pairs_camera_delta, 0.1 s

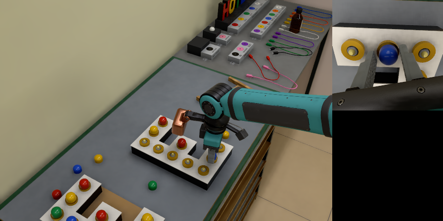R 150 142 1129, 2 75 66, -31 63 -71, 37. Camera 927, -2 -75 -66

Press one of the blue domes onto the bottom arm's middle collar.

position x=+0 y=-9 z=-8 rotation rx=+0.1 ry=+0.0 rz=+0.0
